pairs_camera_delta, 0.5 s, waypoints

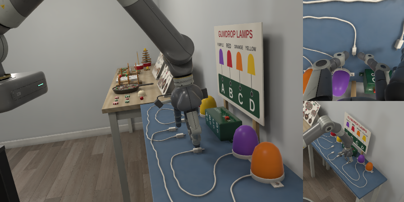R 138 117 850, 21 95 22, -5 -22 98, 22, tips 0 -24 176, 30 124 157, 0 22 178, -30 124 157. Camera 400, -12 -96 -25

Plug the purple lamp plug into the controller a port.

position x=+3 y=+32 z=+11 rotation rx=+0.1 ry=+0.5 rz=+0.1 grip=+1 thumb thumb_x=+0 thumb_y=+0 thumb_z=+0 index index_x=+0 index_y=+0 index_z=+0 middle middle_x=+0 middle_y=+1 middle_z=+0 ring ring_x=+0 ring_y=+0 ring_z=+0
